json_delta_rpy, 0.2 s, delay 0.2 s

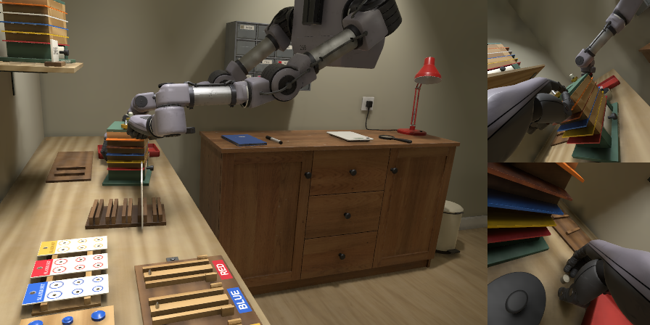R 665 -375 15, 0 1 -100, 98 19 0, 29, tips 15 26 124, 23 71 125, 5 69 125, -11 40 66, -27 38 59. L 645 -62 140, 12 -58 -81, -15 79 -59, 0, tips 32 -78 94, 27 -114 120, 5 -40 64, -11 -38 59, -27 -36 54. Base. Camera 918 1069 396, -47 -85 -26, -88 47 5

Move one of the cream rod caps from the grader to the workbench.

{"right": {"position": {"x": -0.5, "y": 2.7, "z": 32.4}, "rotation": {"roll": 0.0, "pitch": 0.0, "yaw": 0.5}, "grip": 0.22, "thumb": {"thumb_x": -1.3, "thumb_y": -14.0, "thumb_z": 3.4}, "index": {"index_x": -0.3, "index_y": 2.7, "index_z": 1.2}, "middle": {"middle_x": 0.0, "middle_y": 3.5, "middle_z": 2.0}, "ring": {"ring_x": 0.0, "ring_y": -0.1, "ring_z": 3.8}, "little": {"little_x": -0.1, "little_y": 0.0, "little_z": 3.5}}}
